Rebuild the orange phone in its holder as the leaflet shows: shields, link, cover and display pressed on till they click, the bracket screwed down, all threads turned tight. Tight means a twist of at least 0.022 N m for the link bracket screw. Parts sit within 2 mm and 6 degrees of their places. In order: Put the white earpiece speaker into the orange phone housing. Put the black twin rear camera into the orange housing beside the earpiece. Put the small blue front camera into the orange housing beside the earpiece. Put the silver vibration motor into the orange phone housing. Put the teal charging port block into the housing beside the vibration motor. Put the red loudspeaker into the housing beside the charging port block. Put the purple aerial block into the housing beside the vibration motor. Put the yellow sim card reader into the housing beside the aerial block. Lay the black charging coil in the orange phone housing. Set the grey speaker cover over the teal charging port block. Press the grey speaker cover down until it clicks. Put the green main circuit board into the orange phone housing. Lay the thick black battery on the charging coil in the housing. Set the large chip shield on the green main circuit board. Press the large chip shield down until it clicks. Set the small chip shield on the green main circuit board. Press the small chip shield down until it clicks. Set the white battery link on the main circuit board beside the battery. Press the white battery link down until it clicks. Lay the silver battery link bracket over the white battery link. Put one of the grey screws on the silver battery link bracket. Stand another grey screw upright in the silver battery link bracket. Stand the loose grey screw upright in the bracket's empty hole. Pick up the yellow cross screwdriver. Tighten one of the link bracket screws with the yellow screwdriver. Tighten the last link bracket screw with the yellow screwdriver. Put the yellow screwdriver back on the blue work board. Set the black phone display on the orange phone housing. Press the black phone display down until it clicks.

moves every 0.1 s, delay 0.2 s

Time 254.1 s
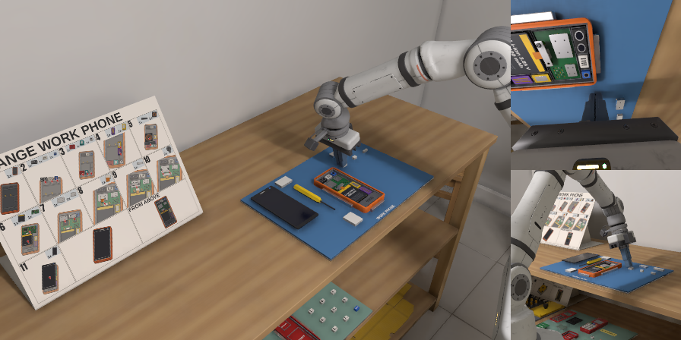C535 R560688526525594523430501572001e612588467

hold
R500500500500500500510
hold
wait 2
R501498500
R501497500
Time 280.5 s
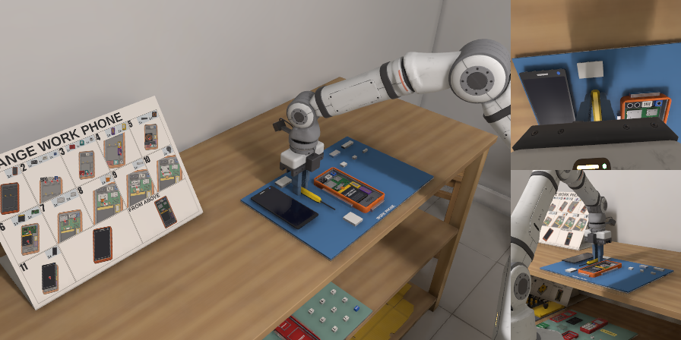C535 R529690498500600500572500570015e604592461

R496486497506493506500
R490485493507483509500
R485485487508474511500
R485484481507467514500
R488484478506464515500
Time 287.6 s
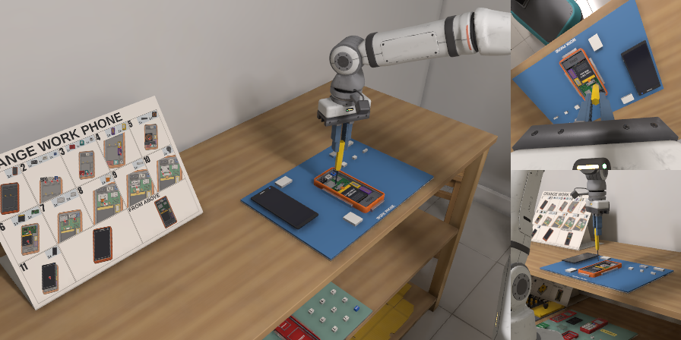C535 R551658497501600499412500452013e628573452

R502503501500483500500
R501503501500492500500
R501503501
hold
R500500500500500500500
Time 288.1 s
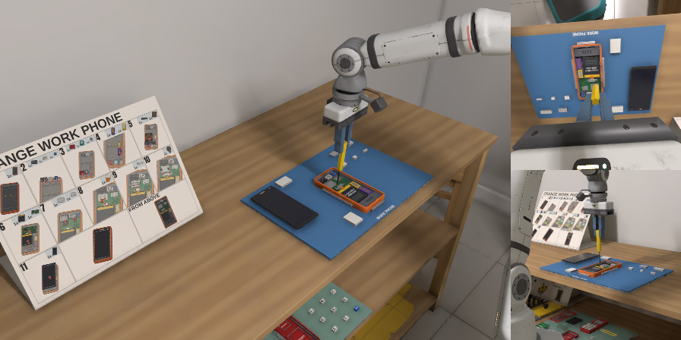C535 R552659498501600500430501429013e628573452

hold
hold
R500500500
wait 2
R500502500
R500504500
R500505500
R500504500
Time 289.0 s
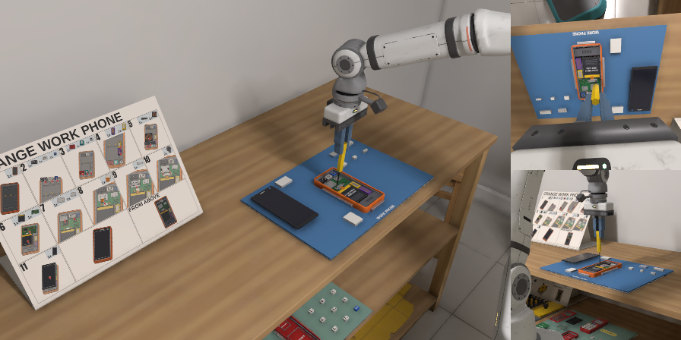C535 R552660498501600500430501429013e628574453

R500503500
R500504500499503500500
R500504499499523500500
R500504499500544500500
R500504499500554500500
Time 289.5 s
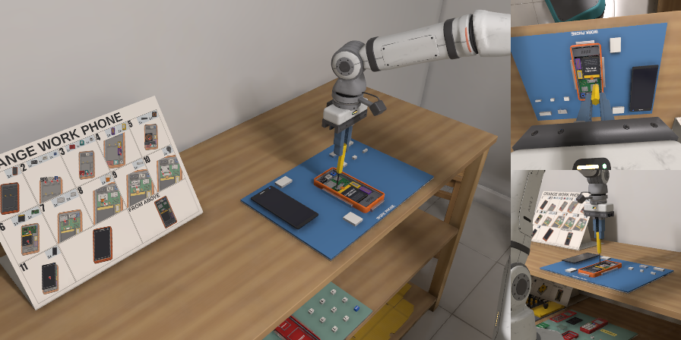C535 R552661498501600500421500439013e628574453

R500504499500556500500
R499504500500557500500
R499504500500557500500
R499504500500556500500
R500504500500556501500
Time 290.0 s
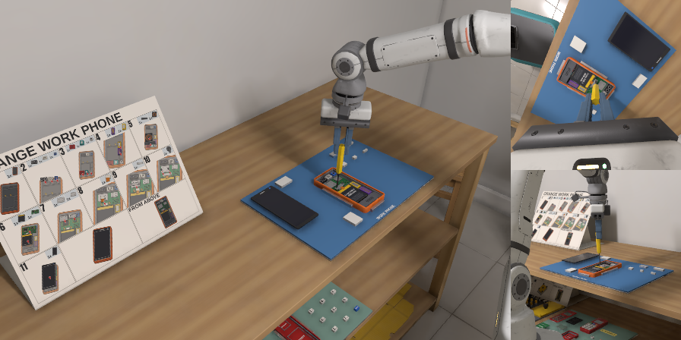C535 R552661498501600500406501535013e627574453

R499504500500557501500
R499504500500557500500
R499504501500557500500
R500504501500557501500
R500504501500557501500
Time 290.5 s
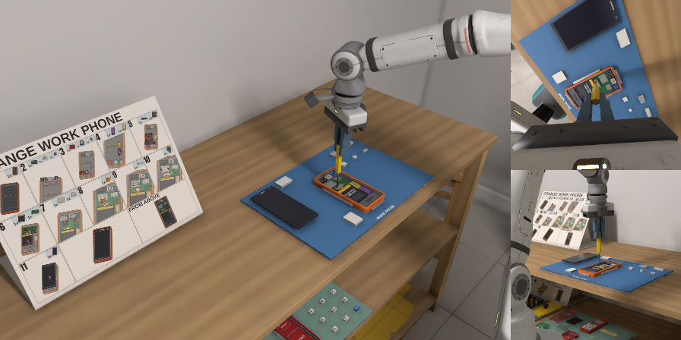C535 R552661498501600500483500599013e627574453

R499504501500556500500
R499504501500556500500
R500504501501557500500
R500504501501557500500
R500504501500557500500
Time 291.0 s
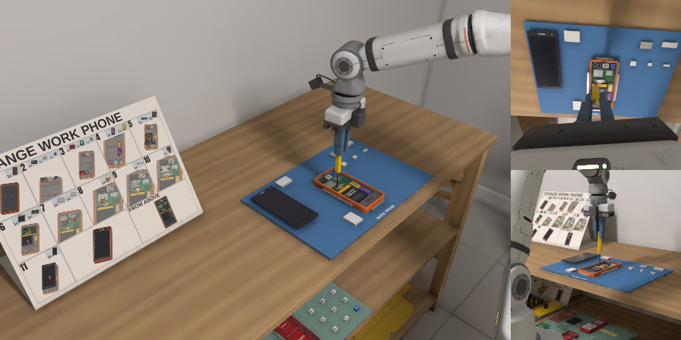C535 R552661498501600499576500565013e627574453

R501504501500557500500
R501504500501556500500
R501504500501556500500
R500504500500557500500
R500504500500557500500
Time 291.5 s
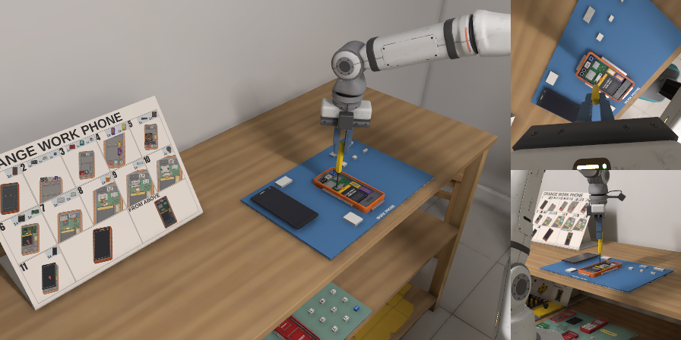C535 R552661498500600500595500468013e628574453

R500504500500557500500
R501504500500557500500
R501504500500557500500
R500504500500556500500
R500504500500553499500
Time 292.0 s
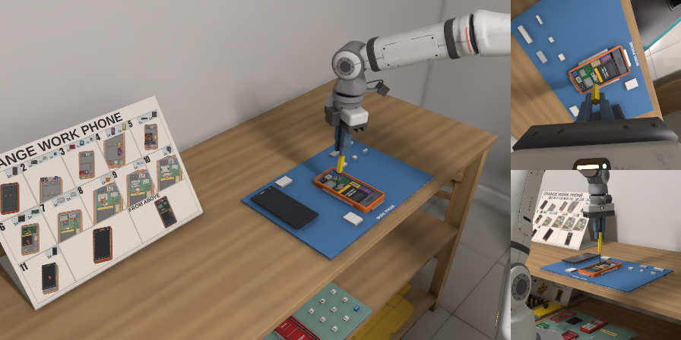C535 R552661498500600500519500402013e628574453

R500504500500534499500
R500504500500513500500
hold
hold
R500500500
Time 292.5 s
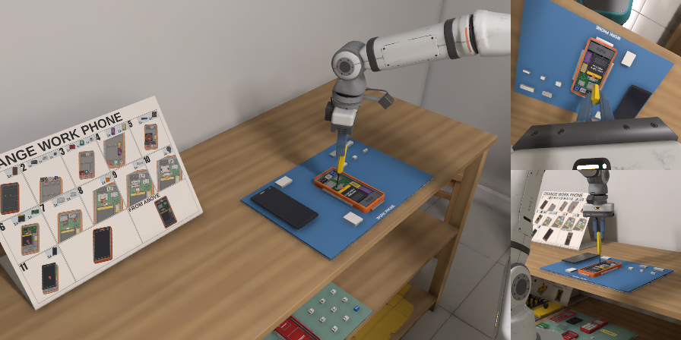C535 R552661498500600500469500405013e628574453

R500498500500496500500
R500497500500477500500
R501497500500456500500
R500499500500446500500
R500500500500445500500
R500500500500444500500
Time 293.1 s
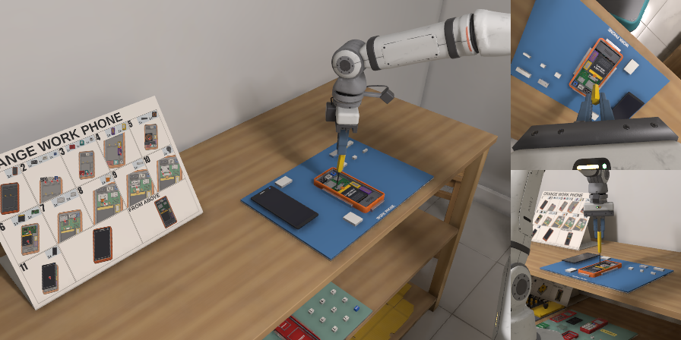C535 R552660498500600500512500401013e628573453

R500499500499444500500
R500499500499444500500
R500500501500444500500
R500500500500444500500
R499500500500444500500
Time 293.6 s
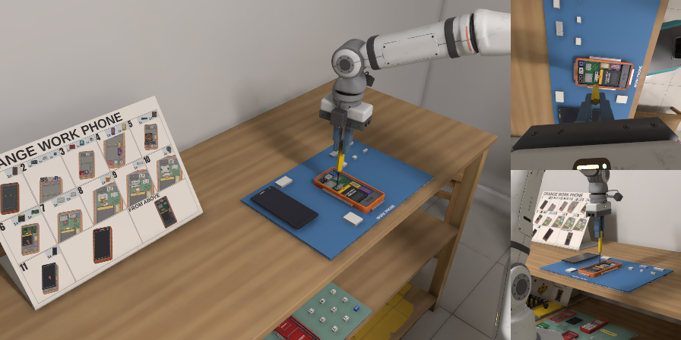C535 R552660498500600499587499451013e628574453

R499500500500444500500
R500500500500444500500
R500499500500444500500
R500499500500444500500
R500500499500444500500
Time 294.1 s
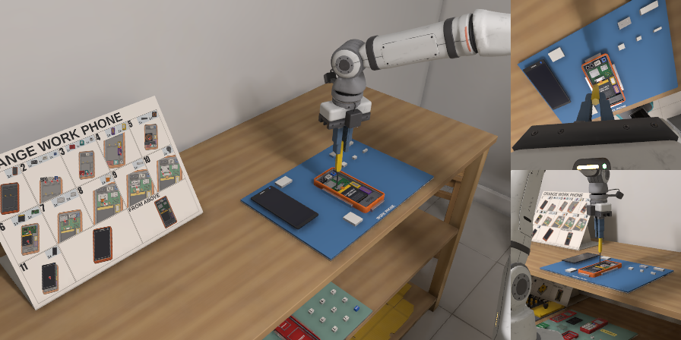C535 R552660498500600499581500559013e628574453

R500500499500444500500
R500500499500444500500
R500500500500444500500
R500500500500444500500
R500499500500444500500
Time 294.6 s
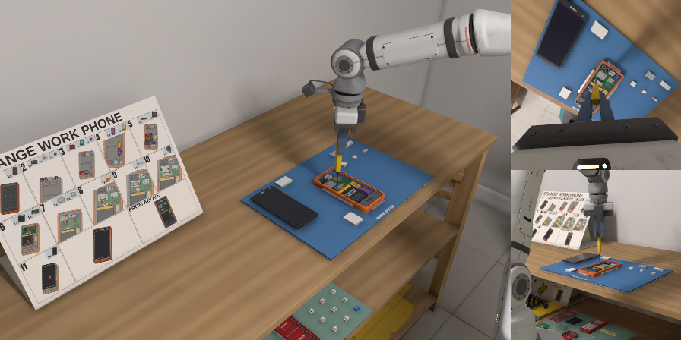C535 R552660498501600500490501600013e628574453

R501499499500444500500
R501500499500444500500
R501500500500444500500
R500500500500444500500
R500500500500444500500
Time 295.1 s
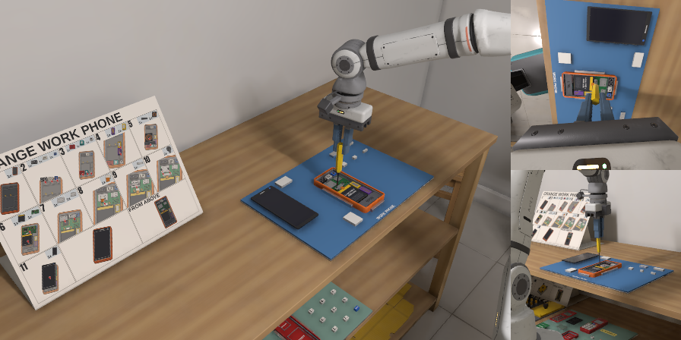C535 R552660498501600500414501551013e628574452

R501500500500444500500
R501500500500444500500
R501500500500448500500
R500502500499467500500
R500505500
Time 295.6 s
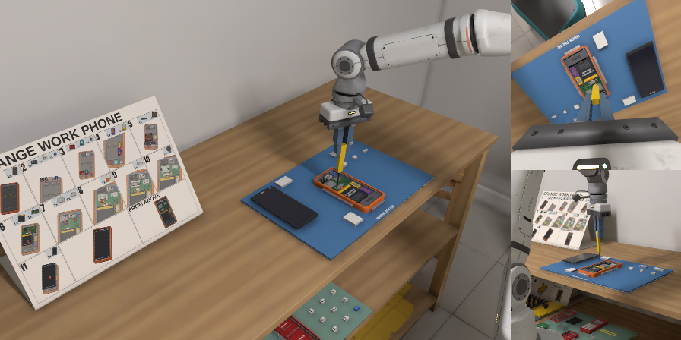C535 R552660498501600500417501444013e628573452

R500505500500498500500
R500503500500504500500
R500503500500523500500
R500503500500544500500
R500502500500555500500
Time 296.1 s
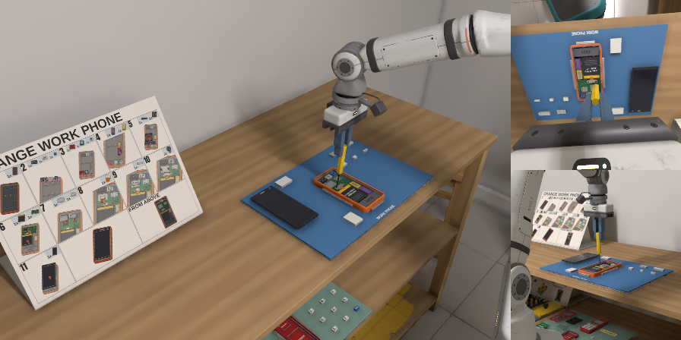C535 R552661498500600500429500430013e628574453

R500502500500557500500
R500502500500557500500
R499502500500557500500
R499503500500557499500
R499503500500557499500
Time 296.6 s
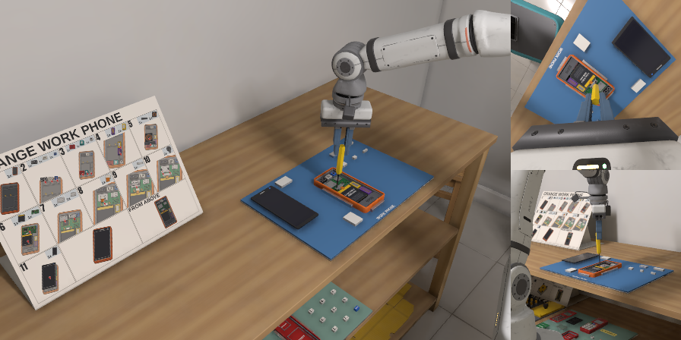C535 R552661498500600500403500525013e628574453

R500503500500557500500
R500503500500557500500
R500502500500557500500
R500502500500557500500
R500503500500557500500
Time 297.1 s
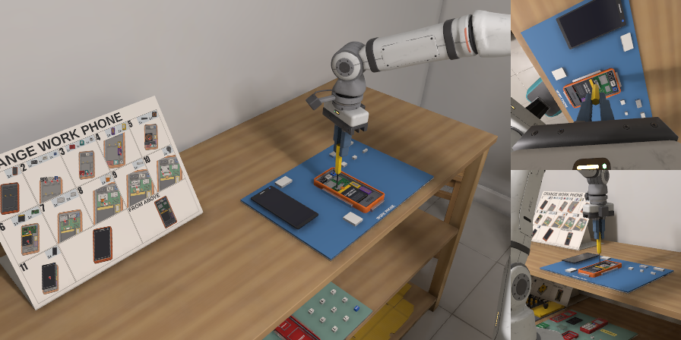C535 R552661498500600500463500593013e628574453

R500503501500557500500
R500503501500557500500
R500503501500557500500
R500503500500557500500
R500502500500557500500
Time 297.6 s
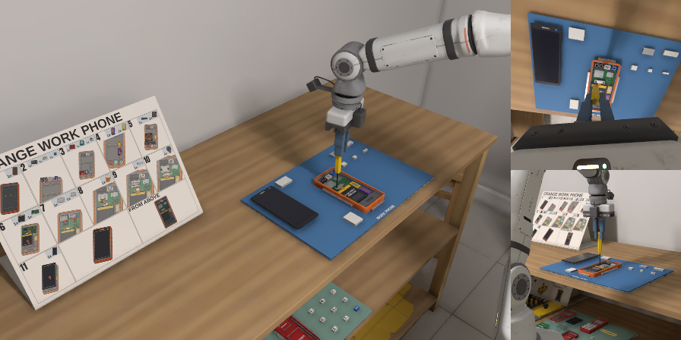C535 R552661498500600500569500573013e627574453

R501502500500557500500
R501502500500558500500
R501503500500558500500
R500503500500557500500
R500503500500557500500
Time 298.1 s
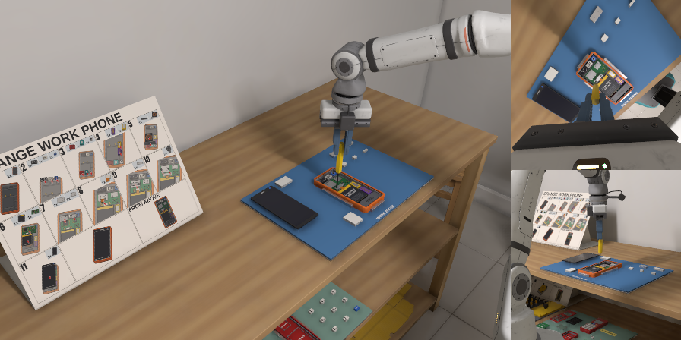C535 R552661498501600500599499487013e628574453

R500502500500557500500
R500502500500557500500
R500502499500553500500
R500502499500534500500
R500502500500513500500
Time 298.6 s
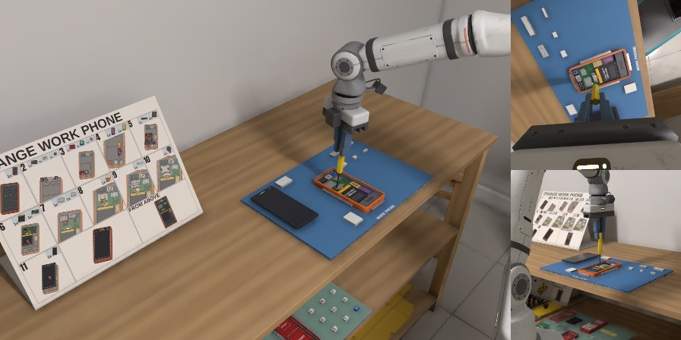C535 R552661498501600499530499405013e627574453

R500502500500503500500
hold
hold
R500502500500524500500
R500502500500543500500
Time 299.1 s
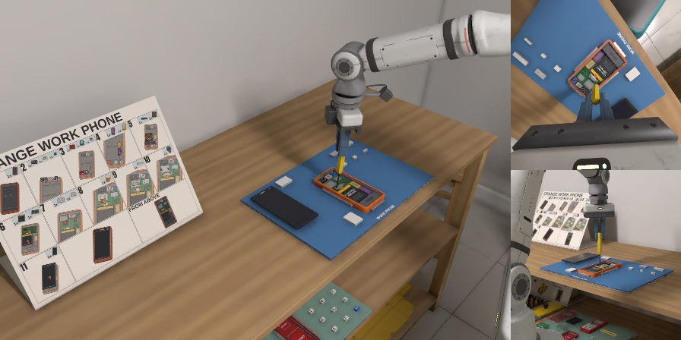C535 R552661498501600500511499401013e628574453

R500502500500533500500
hold
hold
hold
R500499500
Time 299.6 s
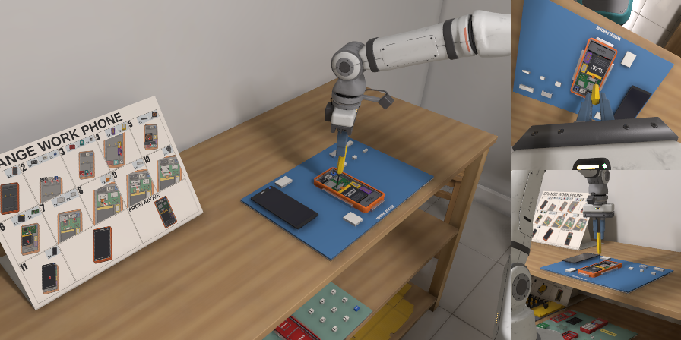C535 R552661498501600499470500405013e628574453

R500496499500497500500
R500495499500478500500
R501497500500457501500
R500499501500446500500
R500499501500444500500
R500500500500444500500
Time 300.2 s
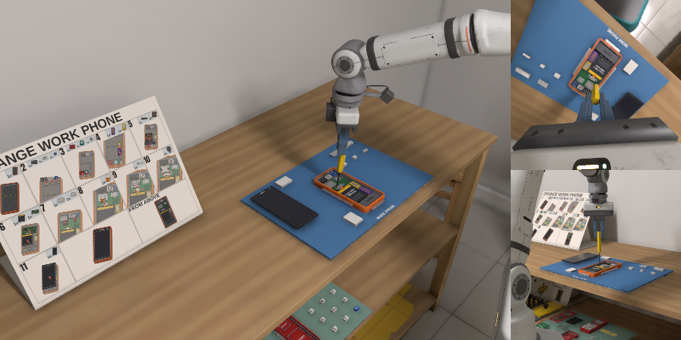C535 R552660498500600499502499400013e628573453

R500500500500444500500
R500500500500444500500
R499500500499444500500
R500500500499444500500
R500500501500444500500
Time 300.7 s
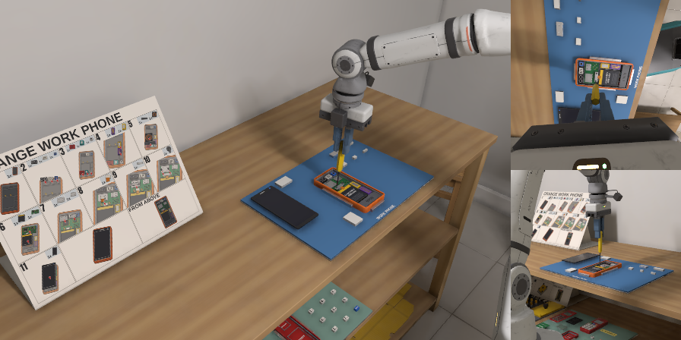C535 R552660498500600500587500451013e628573453

R500499500500444500500
R500499500500444500500
R499500500500444500500
R499500500500444500500
R500500499500444500500
